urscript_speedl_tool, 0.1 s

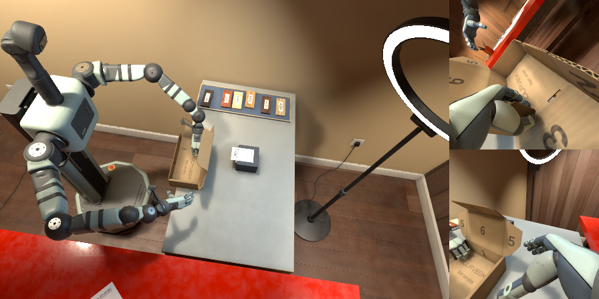R -108 1142 438, 4 70 72, 100 1 -6, 81, tips 13 -10 103, 18 89 104, 3 90 106, -11 90 102. L -63 1306 744, 1 100 -4, 3 4 100, 16, tips 13 -30 103, 18 -56 104, 4 -60 104, -10 -56 102. Base. Camera 2179, 6 86 50, 100 -7 0

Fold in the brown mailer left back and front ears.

speedl(in_tool([-0.026, 0.070, 0.047, -0.06, 0.18, 0.06]), a=5) # right
rq_move(0) # right
set_thumb([0.000, 0.000, 0.000]) # right
set_index([0.000, 0.000, 0.000]) # right
set_middle([0.000, 0.000, 0.000]) # right
set_ring([0.000, 0.000, 0.000]) # right
speedl(in_tool([0.000, 0.000, 0.000, 0.00, 0.00, 0.00]), a=5) # left
rq_move(193) # left
set_thumb([0.000, 0.000, 0.000]) # left
set_index([0.000, 0.000, 0.000]) # left
set_middle([0.000, 0.000, 0.000]) # left
set_ring([0.000, 0.000, 0.000]) # left
set_base([0.000, 0.000, 0.00])
